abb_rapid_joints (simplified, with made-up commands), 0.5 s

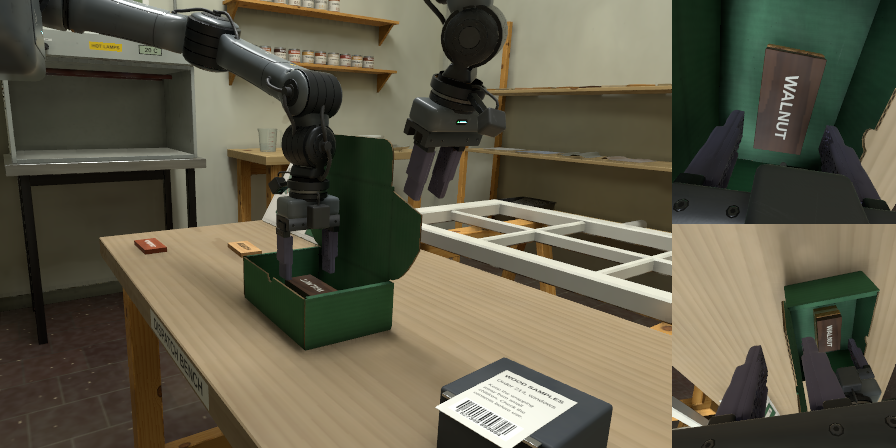R joints 102 46 -113 84 -63 26 38, 555 -262 237, -2 35 -94, -100 -6 0, 34. L joints 80 -7 -109 67 -70 -3 79, 456 -77 78, 0 0 -100, -100 -7 0, 72. Torso joints 488. Camera 124 -830 339, 44 87 -22, 89 -45 2
T_ROB_R: MoveAbsJ [101.7,45.5,-113.5,83.7,-63.1,26.1,38.1], v10, fine, tool0;
T_ROB_R: g_MoveTo 33.7;
T_ROB_L: MoveAbsJ [79.7,-7.1,-108.6,66.5,-70.1,-2.5,78.8], v10, fine, tool0;
T_ROB_L: g_MoveTo 71.8;
Set_torso [488.5];

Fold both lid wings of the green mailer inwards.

T_ROB_R: MoveAbsJ [99.9,45.5,-113.3,84.6,-61.6,24.5,38.9], v40, fine, tool0;
T_ROB_L: MoveAbsJ [89.6,18.0,-102.7,97.4,-69.4,-1.2,83.0], v300, fine, tool0;
T_ROB_L: g_MoveTo 33.8;
